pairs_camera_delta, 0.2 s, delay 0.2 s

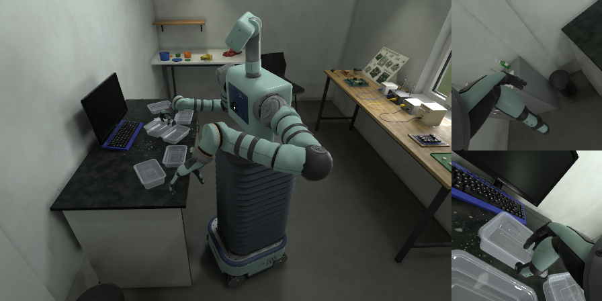R -396 -180 1656, -21 80 56, -81 -46 36, 17, tips 7 12 102, 16 46 92, 5 37 57. L -124 115 842, 0 82 58, 91 -23 33, 81, tips 13 10 103, 18 -89 104, 3 -90 105. Base. Camera 881, 0 -82 -57

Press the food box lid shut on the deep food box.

R: position x=-3 y=-13 z=-10 rotation rx=-3.8 ry=+4.7 rz=-14.1 grip=+2 thumb thumb_x=-1 thumb_y=-2 thumb_z=+1 index index_x=+0 index_y=-1 index_z=+0 middle middle_x=+0 middle_y=+0 middle_z=+0 | L: position x=+0 y=+0 z=+0 thumb thumb_x=+0 thumb_y=+0 thumb_z=+0 index index_x=+0 index_y=+0 index_z=+0 middle middle_x=+0 middle_y=+0 middle_z=+0
